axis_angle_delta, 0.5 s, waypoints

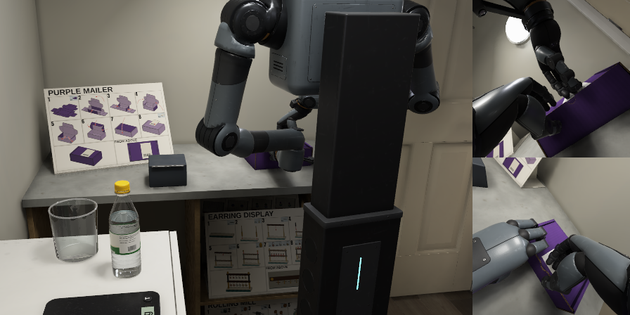R 463 -92 938, -17 -1 -99, 92 36 -16, 24, tips 17 26 124, 25 67 124, 6 67 125, -14 67 121. L 468 -30 918, 77 -2 -64, -64 3 -77, 31, tips 17 -23 123, 26 -70 125, 6 -70 125, -15 -71 121. Base. Camera -1048 625 1457, 89 -31 -33, -32 -95 2

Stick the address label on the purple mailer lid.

right position: -4.2 -4.2 5.8; rotation: 0.06 0.99 -0.08 0.6; gripper: 3.5; thumb: 0.0 -0.7 0.0; index: 0.0 0.7 0.1; middle: 0.0 0.7 0.0; ring: -0.1 0.7 0.0
left position: -3.8 2.1 6.2; rotation: -0.25 -0.95 0.18 0.2; gripper: 4.0; thumb: 0.0 0.6 0.1; index: 0.1 -0.7 0.0; middle: 0.0 -0.7 0.0; ring: -0.1 -0.6 0.1
base: 0.0 0.0 0.0
